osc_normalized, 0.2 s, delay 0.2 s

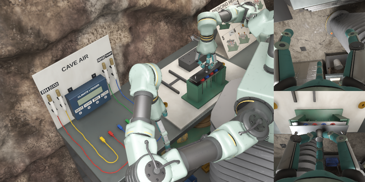R 355 -272 190, -1 -1 -100, -78 -62 1, 20, tips 0 -18 146, 15 9 147, -15 9 147. L 324 300 346, 0 0 -100, 0 -100 0, 142, tips 0 82 147, 71 -41 147, -71 -41 147. Base. Camera -70 863 1159, 45 -59 -67, -86 -50 -14

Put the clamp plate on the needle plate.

[0.113, 0.133, 0.019, 0.001, 0.000, 0.301, 0.39, 0.000, -0.040, 0.004, 0.045, 0.026, -0.004, -0.037, 0.024, 0.001, 0.000, 0.000, 0.000, 0.000, 0.000, 0.000, -1.00, 0.000, 0.000, 0.000, 0.000, 0.000, 0.000, 0.000, 0.000, 0.000, 0.000, 0.000, 0.000]
